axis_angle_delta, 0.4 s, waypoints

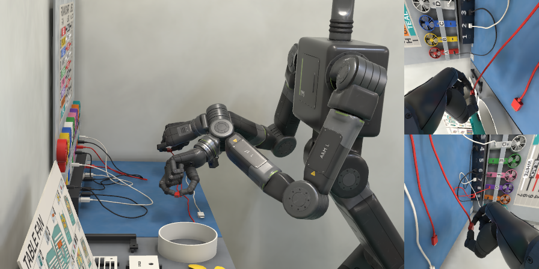R 433 -312 86, 27 -72 -64, 94 34 0, 5, tips 18 33 106, 18 61 108, 7 46 62, -10 43 56, -22 42 51. L 447 155 90, 15 75 -64, -98 19 0, 2, tips 18 -35 106, 19 -58 109, 6 -46 62, -10 -43 55, -22 -43 50. Base. Camera 610 1598 601, -15 -96 -23, -99 14 6

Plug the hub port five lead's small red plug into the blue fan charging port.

right position: 0.2 0.2 0.0; gripper: 0.0; thumb: 0.1 1.1 -0.5; index: 0.2 -1.1 -0.6; middle: 0.0 0.0 -0.1; ring: 0.0 0.0 0.0; little: 0.0 0.0 0.0
left position: 0.2 0.2 -0.2; gripper: 0.0; thumb: 0.0 -1.0 -0.5; index: 0.2 1.2 -0.7; middle: 0.0 0.1 0.1; ring: 0.0 0.0 -0.1; little: 0.0 0.0 0.0
base: 2.7 2.8 0.2
